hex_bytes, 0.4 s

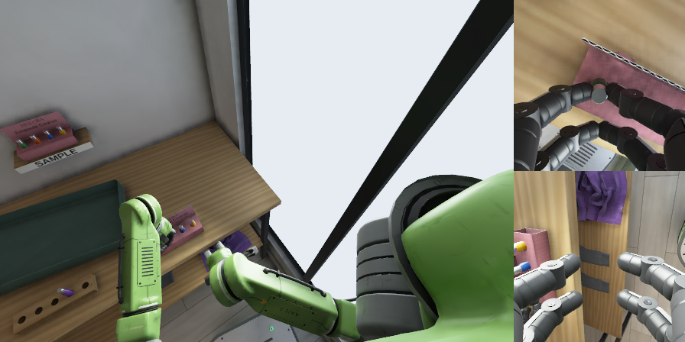R -108 696 199, -26 89 37, 51 45 -73, 30, tips 19 -23 146, 18 23 147, -18 23 146, -18 -23 147. L -315 747 280, -14 99 9, 53 0 85, 7, tips 18 11 146, 18 -12 146, -18 -6 144, -18 5 144. Base. Camera 811, 0 79 61, 100 0 0

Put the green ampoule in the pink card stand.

800800800800800800C2E800800800800800800800800800800800800800800800800800800E568008F585D8006AC88880070E8638008EB863800800800
